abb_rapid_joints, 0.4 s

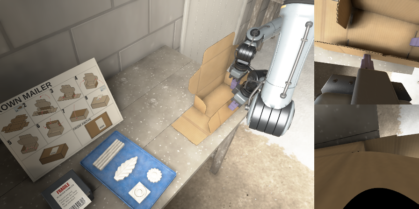R joints 9 24 -65 85 -39 -61 103, 228 -77 795, 0 1 -100, -2 -100 -1, 7. L joints -16 29 -72 103 44 -58 33, 146 94 840, 27 0 -96, 0 -100 0, 0. Torso joints 646. Base. Camera -89 857 1630, 45 -50 -74, -72 -69 3
T_ROB_R: MoveAbsJ [8.9,23.6,-65.1,85.2,-39.5,-61.0,102.9], vmax, fine, tool0;
T_ROB_R: g_MoveTo 6.7;
T_ROB_L: MoveAbsJ [-15.6,28.5,-71.6,102.6,44.0,-58.2,33.2], vmax, fine, tool0;
T_ROB_L: g_MoveTo 0.0;
Set_torso [646.1];
Set_base [0.0,0.0,0.0];

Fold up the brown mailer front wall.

T_ROB_R: MoveAbsJ [9.4,23.4,-66.5,83.9,-38.2,-60.3,101.9], vmax, fine, tool0;
T_ROB_R: g_MoveTo 0.0;
T_ROB_L: MoveAbsJ [-16.4,28.7,-69.6,102.1,40.6,-57.9,34.9], vmax, fine, tool0;
Set_base [0.0,0.1,0.0];
